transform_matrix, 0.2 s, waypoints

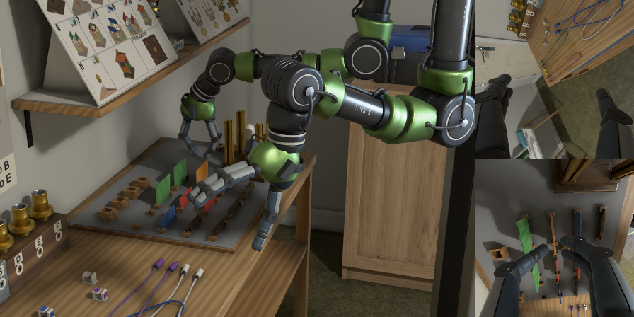R 516 -295 115, -5 2 -100, -94 35 5, 18, tips 0 -18 145, 12 17 147, -12 17 147. L 461 418 272, 65 29 -71, -65 -29 -71, 126, tips 0 75 145, 12 -74 147, -12 -74 147. Base. Camera 485 1454 790, -3 -93 -37, -100 4 0
right matrix: -0.350 -0.936 -0.049 0.516 -0.937 0.349 0.023 -0.295 -0.004 0.053 -0.999 0.115; gripper: 0.018; thumb: 0.000 -0.018 0.145; index: 0.012 0.017 0.147; middle: -0.012 0.017 0.147
left matrix: 0.407 -0.647 0.645 0.461 -0.914 -0.289 0.286 0.418 0.001 -0.706 -0.709 0.272; gripper: 0.126; thumb: 0.000 0.075 0.145; index: 0.012 -0.074 0.147; middle: -0.012 -0.074 0.147
base: 0.000 0.000 0.000

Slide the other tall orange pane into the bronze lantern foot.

right matrix: -0.350 -0.936 -0.047 0.516 -0.937 0.349 0.022 -0.297 -0.004 0.052 -0.999 0.098
left matrix: 0.397 -0.652 0.646 0.462 -0.918 -0.282 0.280 0.419 0.000 -0.704 -0.710 0.272
